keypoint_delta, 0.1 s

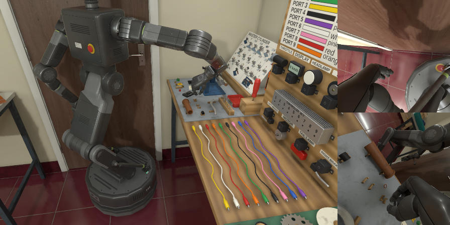R 170 602 1159, 5 91 41, -98 11 -14, 0, tips 15 35 125, 16 57 126, 6 42 68, -9 39 61, -21 38 56. L -613 952 1264, 38 83 -40, 71 -54 -44, 96, tips 15 12 123, 21 -106 124, 4 -106 125, -13 -107 122, -28 -104 102. Base. Camera 1484, 0 54 84, 100 0 0

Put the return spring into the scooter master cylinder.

R490473528562480502565491503t501505499i501495498m500500500r500500500l500500500 L500500500i500500500m500500500 B500500500
